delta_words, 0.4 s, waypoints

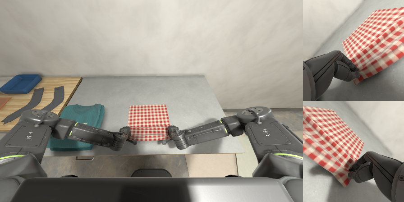R 126 686 244, 1 100 -4, -6 4 100, 0, tips 13 33 104, 18 42 105, 4 38 105, -11 38 102, -23 40 92. L -153 685 238, 1 100 -3, 3 -3 -100, 0, tips 13 -29 105, 18 -41 105, 5 -40 105, -10 -38 102, -23 -40 92. Base. Head 0 52. Camera 1529, 0 79 61, 100 0 0

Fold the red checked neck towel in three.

R down 26 away 9 tipaway 3 ccw 1t504531483i498481490m501491495r500501501l500500500 L down 20 near 1 tipaway 2t504465480i497519490m499508495r500500500 B500500500
